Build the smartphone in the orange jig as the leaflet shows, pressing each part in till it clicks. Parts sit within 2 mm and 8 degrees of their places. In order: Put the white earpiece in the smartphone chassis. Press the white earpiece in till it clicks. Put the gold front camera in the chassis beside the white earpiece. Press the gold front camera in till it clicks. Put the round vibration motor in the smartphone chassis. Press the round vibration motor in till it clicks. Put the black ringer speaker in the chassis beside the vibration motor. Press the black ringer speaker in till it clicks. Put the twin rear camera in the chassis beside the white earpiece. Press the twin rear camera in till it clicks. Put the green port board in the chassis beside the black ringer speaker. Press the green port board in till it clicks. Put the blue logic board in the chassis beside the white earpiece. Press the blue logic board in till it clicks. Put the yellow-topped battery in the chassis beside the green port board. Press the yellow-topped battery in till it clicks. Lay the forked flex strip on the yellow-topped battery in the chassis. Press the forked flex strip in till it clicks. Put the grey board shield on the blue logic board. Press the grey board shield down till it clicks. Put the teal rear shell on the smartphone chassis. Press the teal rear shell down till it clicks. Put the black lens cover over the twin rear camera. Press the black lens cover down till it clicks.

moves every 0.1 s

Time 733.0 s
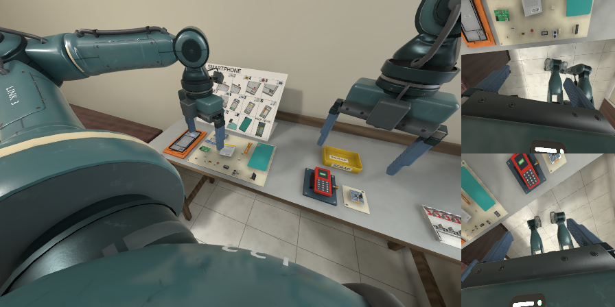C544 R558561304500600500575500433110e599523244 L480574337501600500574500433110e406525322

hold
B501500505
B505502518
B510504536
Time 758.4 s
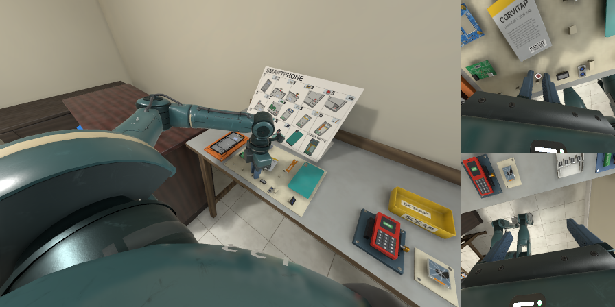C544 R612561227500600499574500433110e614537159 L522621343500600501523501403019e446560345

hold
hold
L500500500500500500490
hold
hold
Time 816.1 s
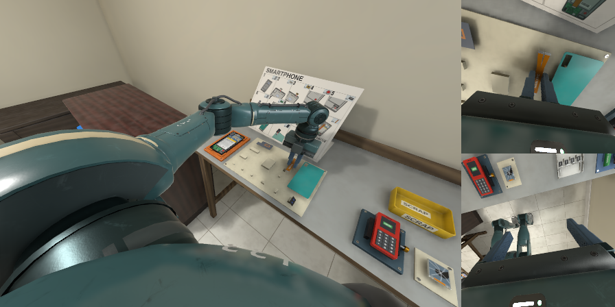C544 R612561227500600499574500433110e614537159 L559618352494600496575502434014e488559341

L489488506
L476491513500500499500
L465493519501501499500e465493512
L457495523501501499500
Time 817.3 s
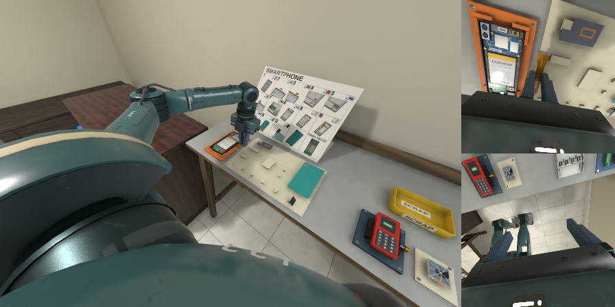C544 R612561227500600499574500433110e614537159 L510612379499600499574500433014e443554345

L452506527501500499500
L460505522
L471504515501500499500
L485502508
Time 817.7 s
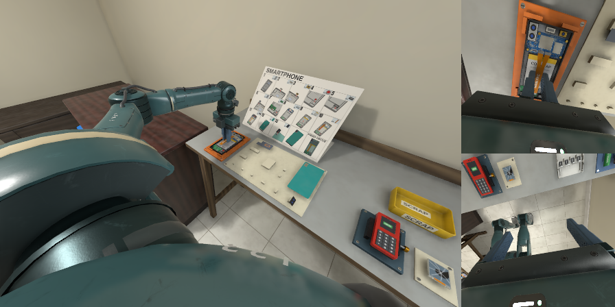C544 R612561227500600499574500433110e614537159 L493615388500600500574499433014e432554342

hold
hold
hold
L500505500
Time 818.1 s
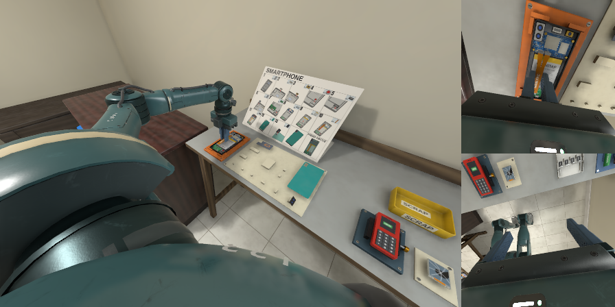C544 R612561227500600499574500433110e614537159 L492615389501600500574499433014e432554342

L499509499
L499508499
L500504500
hold
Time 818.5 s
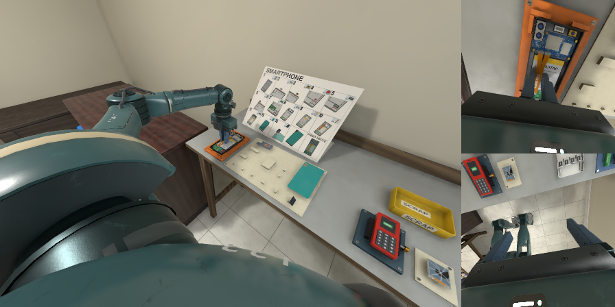C544 R612561227500600499574500433110e614537159 L492617389501600500574500433014e432555342

L500501500
hold
hold
L500500500500500500503
hold
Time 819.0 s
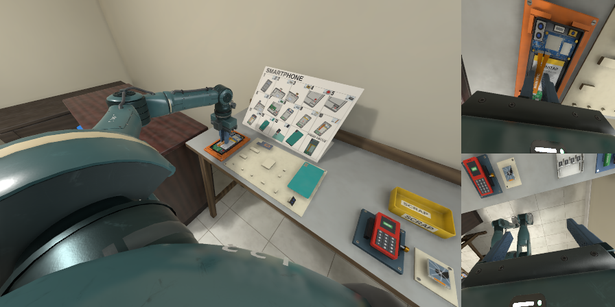C544 R612561227500600499575500433110e614537159 L491618389500600500574500433017e432555342

hold
hold
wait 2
L500498500
L500496500500500500484
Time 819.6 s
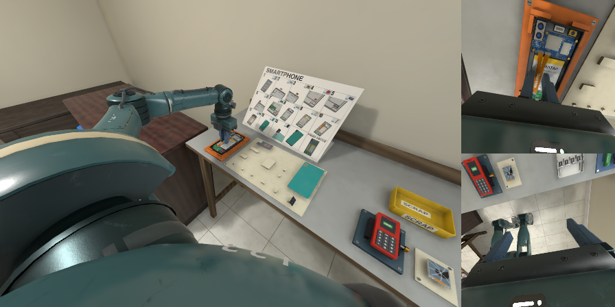C544 R612561227500600499574500433110e614537159 L491617389500600500574500433015e432555342

hold
hold
L500500500
hold
L501501500
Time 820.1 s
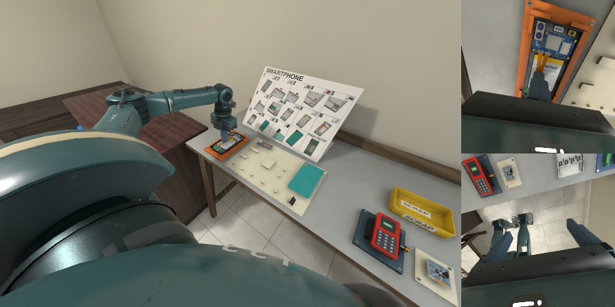C544 R612561227500600499574500433110e614537159 L491617389500600500574500433000e431555342

L501502500
L500503500
L500503500
hold
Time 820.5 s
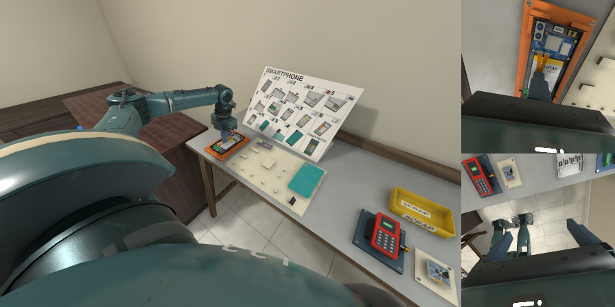C544 R612561227500600499574500433110e614537159 L492617389501600500574500433000e432555342

hold
L500505500
L500508500
L500509500
L500511500
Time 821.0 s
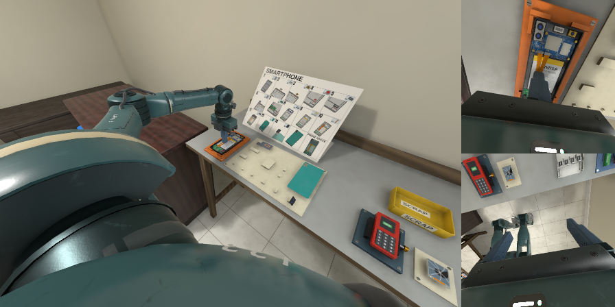C544 R612561227500600500574500433110e614537160 L492618389501600500574500433000e432555342

hold
hold
L500502500
L501494500e499494500
L505490499
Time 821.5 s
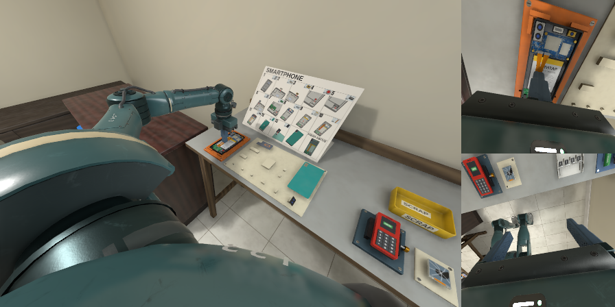C544 R612561227500600499575500433110e614537159 L492616389500600500574500433000e432555342

L511489498500500500540
L522493496500499500540
L532494495500499500540
L540495494500498500540
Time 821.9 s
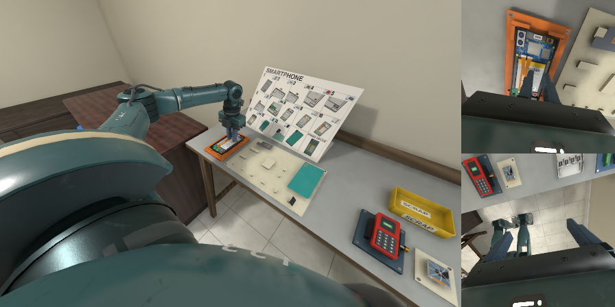C544 R612561227500600499574500433110e614537159 L502613387500600500575500434024e437554344

L544495493500498500540
L546498492500498500540
L545501492500499500540
L545504492500499500532
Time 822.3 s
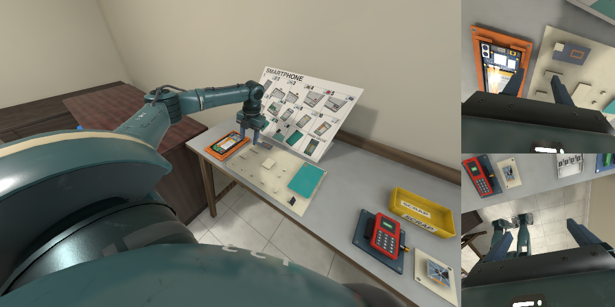C544 R612561227500600499575500433110e614537159 L519613384500600500576500435055e452556346

L544506493e538501500
L537507494500498500500
L526506496
L514503498
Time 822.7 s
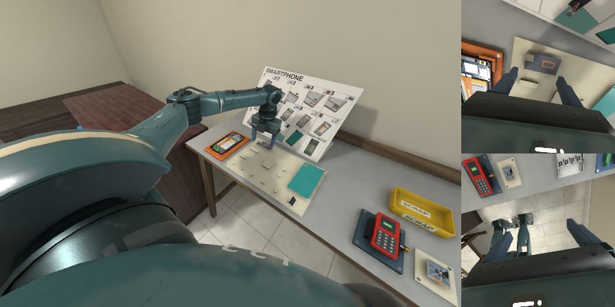C544 R612561227500600499574500433110e614537159 L535615381499600499578500437078e467556346

L505501499501500499500
hold
hold
hold
hold
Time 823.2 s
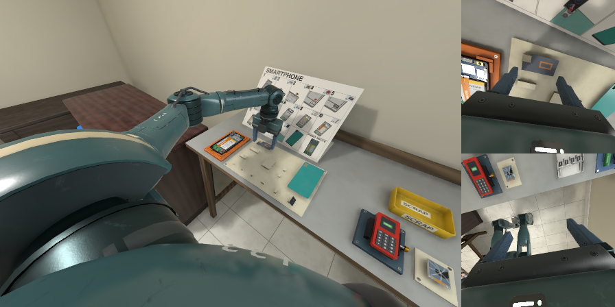C544 R612561227500600499575500433110e614537159 L535615381500600500578500437078e467557346

L500506501500501500500
L500512501500502501500
L500512500
L500506500
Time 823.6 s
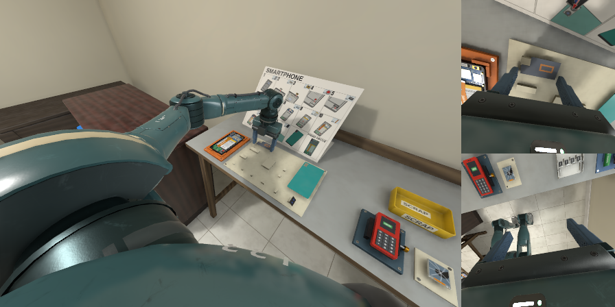C544 R612561227500600499575500433110e614537159 L535619381499600500577501436078e468558346

L500502500
hold
L501500500500500500489
hold
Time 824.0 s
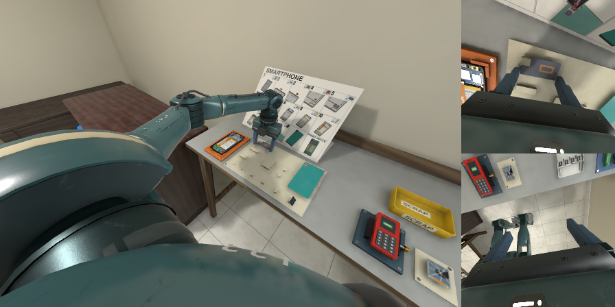C544 R612561227500600499575500433110e614537159 L535619381499600500577501436073e468558346

L500500500
hold
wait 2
L500493500
L499487500
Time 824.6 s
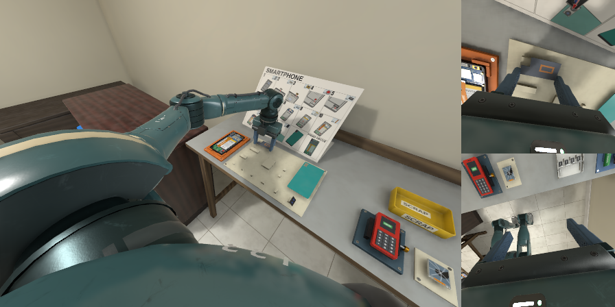C544 R612561227500600499574500433110e614537159 L535617381499600500577501436069e468558346

L496484502
L489488504
L478491509
L468492512500501500500
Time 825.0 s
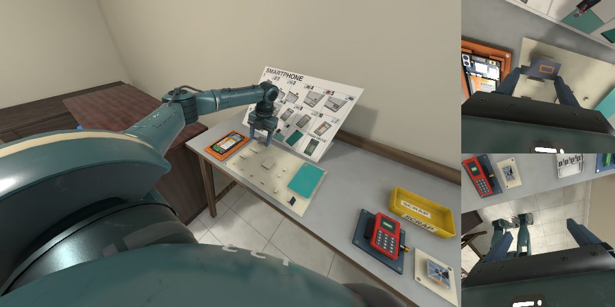C544 R612561227500600499575500433110e614537159 L529613384499600500577501436069e464556347

L460495515500502500500
L456498517e466496499
L455502518500501500500e468497498
L456505517500502500500e469498496
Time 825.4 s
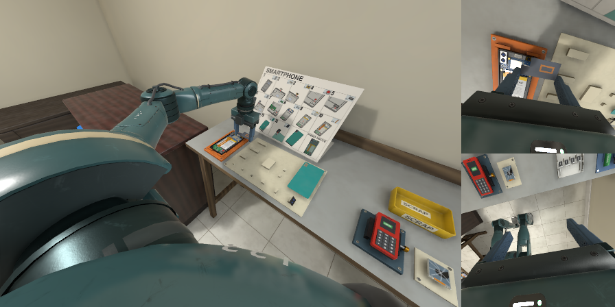C544 R612561227500600499574500433110e614537159 L511612391500600500575500434069e451555346

L463508514e476499496
L473507510
L486505505500500500500
L495502502
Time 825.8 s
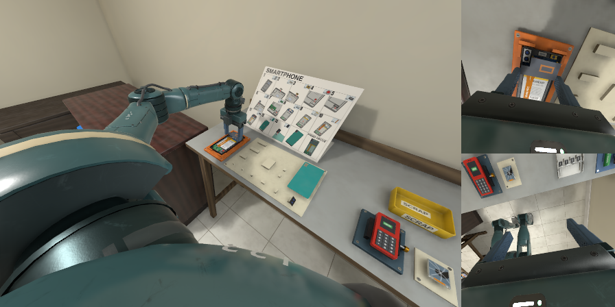C544 R612561227500600499574500433110e614537159 L501615394500600500574500433069e443555345

hold
hold
L500502500
L500505500
L500506501
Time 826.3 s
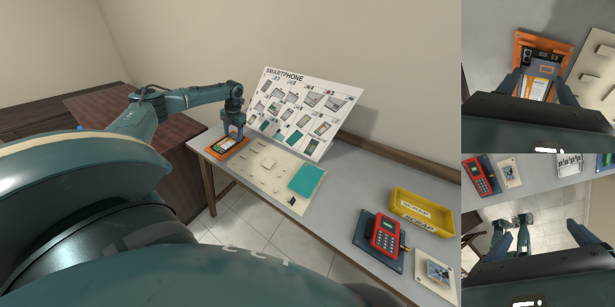C544 R612561227500600499574500433110e614537159 L501616394500600500574500433069e443555345

L500504501
L500502500
hold
hold
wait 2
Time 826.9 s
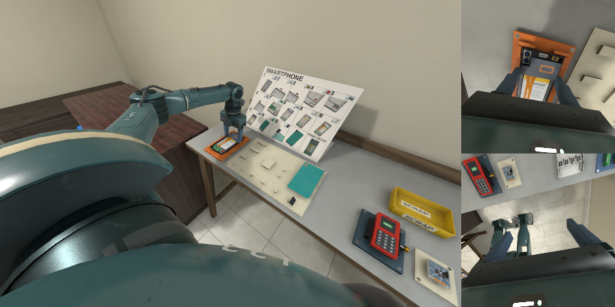C544 R612561227500600499574500433110e614537159 L501617395500600500574500433069e444555345

L500500500500501500503
hold
hold
hold
L500499500
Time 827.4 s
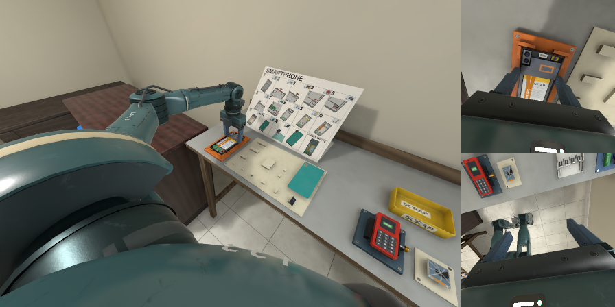C544 R612561227500600499574500433110e614537159 L501617395500600500574500432072e444555345

L500498500500500500460
L500498500500500500460
L500499500500500500460
L500500500500500500460
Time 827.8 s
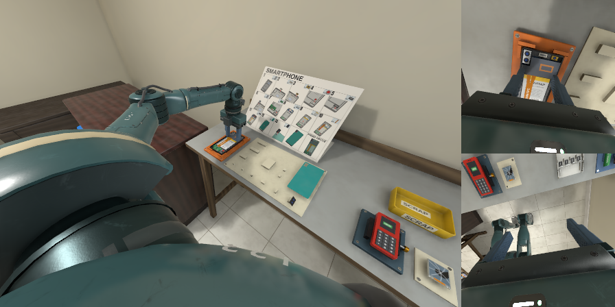C544 R612561227500600499575500433110e614537159 L501616395500600500574500432049e443555345

L500500500500500500460
L500500500500500500460
L500500500500500500464
hold
